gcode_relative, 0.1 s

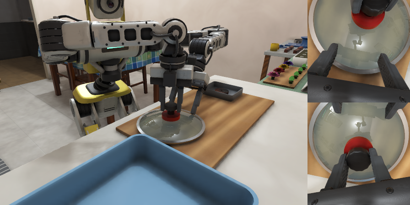R 495 -4 74, 0 0 -100, 72 70 0, 36. L 464 64 40, 25 -53 -81, -91 -42 0, 71. Base. Camera 931 -342 339, -77 49 -42, 54 84 -1

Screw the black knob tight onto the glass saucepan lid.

T1 G91 G1 X0.4 Y0.4 Z-0.1 A0.0 B0.0 C-11.8 S26.1
T2 G91 G1 X0.0 Y0.0 Z0.0 A0.0 B0.0 C0.0 S70.4
